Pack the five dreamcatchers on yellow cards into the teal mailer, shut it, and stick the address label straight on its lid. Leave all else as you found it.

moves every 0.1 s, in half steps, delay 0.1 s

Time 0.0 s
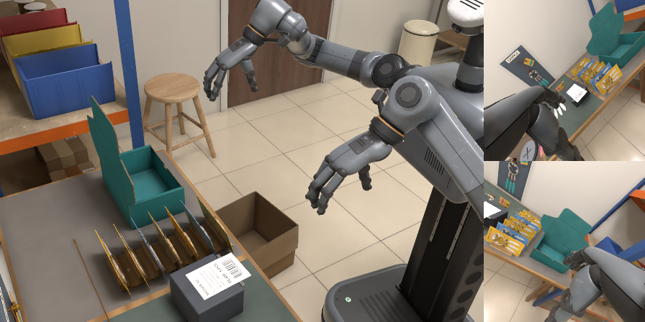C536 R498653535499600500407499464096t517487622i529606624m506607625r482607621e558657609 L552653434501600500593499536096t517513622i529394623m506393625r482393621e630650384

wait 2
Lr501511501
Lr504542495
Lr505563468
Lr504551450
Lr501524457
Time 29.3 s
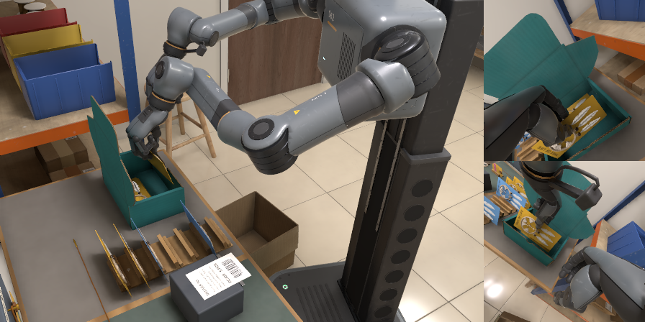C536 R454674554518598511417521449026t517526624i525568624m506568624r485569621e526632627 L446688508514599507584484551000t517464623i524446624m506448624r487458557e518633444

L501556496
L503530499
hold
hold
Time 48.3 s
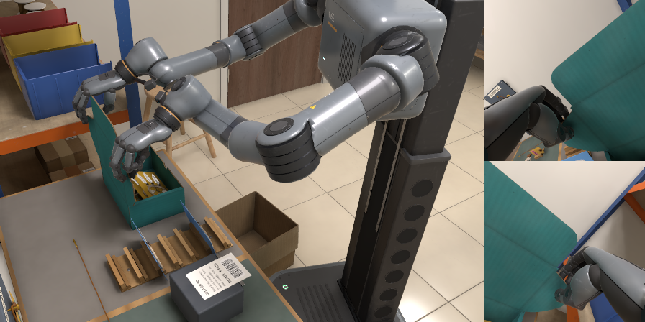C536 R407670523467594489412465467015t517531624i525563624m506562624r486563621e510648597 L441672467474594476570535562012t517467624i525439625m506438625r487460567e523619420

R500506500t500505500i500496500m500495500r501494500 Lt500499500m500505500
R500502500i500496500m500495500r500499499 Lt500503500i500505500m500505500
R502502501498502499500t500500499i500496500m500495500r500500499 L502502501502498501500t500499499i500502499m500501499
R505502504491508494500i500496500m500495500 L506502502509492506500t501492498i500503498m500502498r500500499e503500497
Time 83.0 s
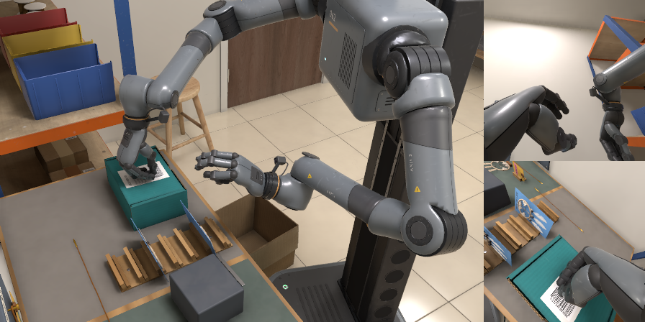C536 R445695498538590519432542440000t515539622i524550623m506548623r487550620e490625579 L485674476404521518527588539040t517481624i526425625m506425624r487460566e591655411

R449500476488502514500m500506503
R464482481492502510500
R478472491495502507500
R491480496t501504499i500498500m500501500 L500500500
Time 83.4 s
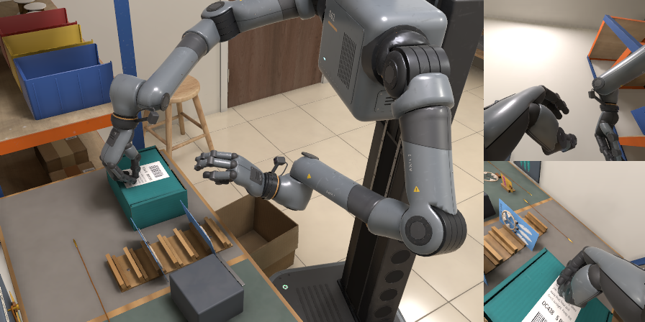C536 R435693493531594512428531438000t515540621i524552624m506553625r487551621e489624576 L484674476404521518527588539040t517481624i526425625m506425624r487460566e591655411

R498492499t503518492i499490496m500494497
Rt500494501i500500501m500499500
Rt500493502
hold
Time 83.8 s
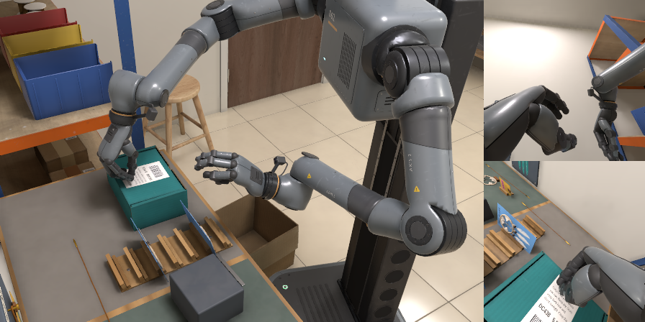C536 R435691493529595511427530438000t515540621i524552625m506552625r487551621e489623576 L485674476404521518527588539040t517481624i526425625m506425624r487460566e591655411

hold
L504498501
Rt501501501i500499500
Rt502507497i499494497m500496498
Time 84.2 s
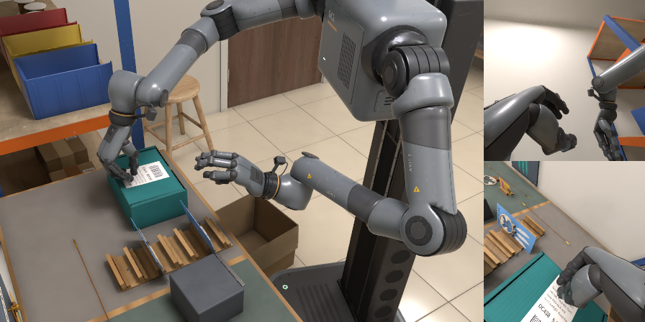C536 R435691493530595511427530438000t515536623i524552625m506553625r487551621e489623576 L485674476404521518527588539040t517481624i526425625m506425624r487460566e591655411

Rt504521491i499486494m500492496
Rt505532483i498480490m500489494
R501498503t505527486i499483491m500492495
R511482522499504504500t504518490i499490494m500498497r500504500
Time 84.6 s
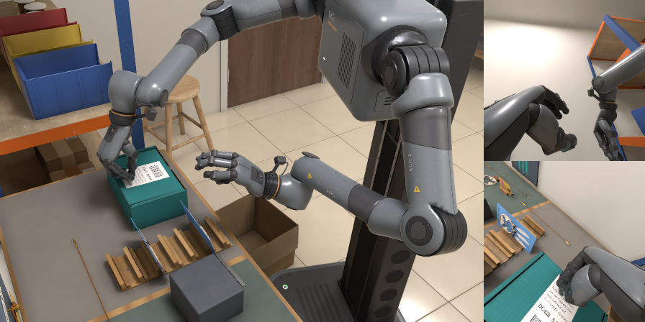C536 R435691493530595511427530438000t515543620i524549624m506549624r487551621e489623576 L485674476404521518527588539040t517481624i526425625m506425624r487460566e591655411

R525462545498508510500t502498499i501508501m500509500r499512501
R535448559499510513500t500481503i502520502m500519503r499515501
R538446562499512513500t500477504m500515502r499510500
R536446562500512511500t500482503i501515501m500513501r499509499
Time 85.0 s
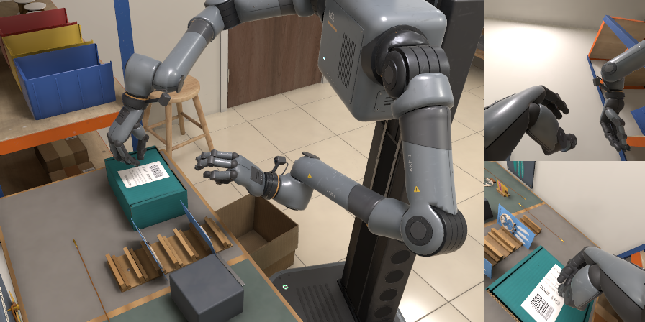C536 R440682503523597509422524442011t516534621i525561625m506562625r486563622e491621589 L485673477404521518527588539040t517481624i526425625m506425624r487460566e591655411

R535450559500512511500i501506500
R533448558500512511500
R533450558500512511500i500500499
R523464539501508507500t500501500
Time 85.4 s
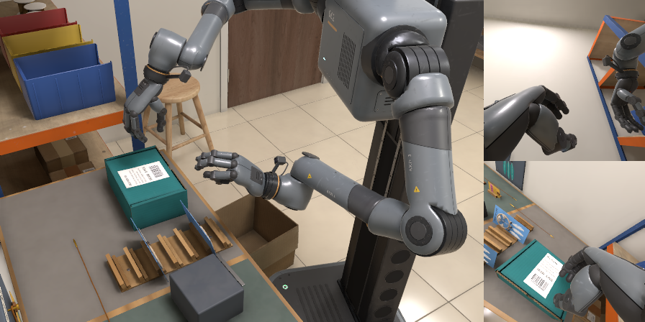C536 R447671516514599507415516450032t516522623i526571625m506571625r485570621e498616606 L485674476404521518527588539040t517481624i526425625m506425624r487460566e591655411

hold
hold
R497502497t501501501m500499500
R498500499500500500500
